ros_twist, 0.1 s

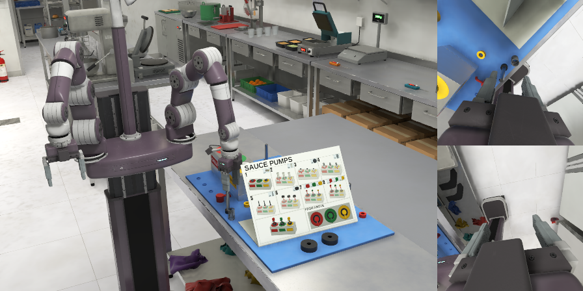R 360 -312 345, 0 0 -100, 0 -100 0, 94. L 313 292 157, -1 1 -100, 49 -87 -1, 55. Base. Camera 1902 -415 1023, -86 36 -37, 40 92 -4

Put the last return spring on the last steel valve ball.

right_twist: {linear: {x: 0.000, y: 0.000, z: 0.000}, angular: {x: 0.00, y: 0.00, z: 0.00}}
right_gripper: {position: 0.094}
left_twist: {linear: {x: 0.037, y: -0.018, z: -0.158}, angular: {x: -0.01, y: -0.03, z: -0.34}}
left_gripper: {position: 0.055}
cmd_vel: {linear: {x: 0.000, y: 0.000}, angular: {z: 0.00}}
